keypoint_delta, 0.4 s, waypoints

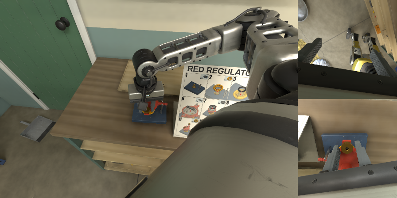R -9 425 298, 0 100 0, -99 0 -15, 34. L -375 96 -65, 0 100 0, 76 0 65, 110. Base. Head -41 51. Camera 1343, 0 77 63, 100 0 0

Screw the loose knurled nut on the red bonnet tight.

R500500500466500495534500505 B500500500
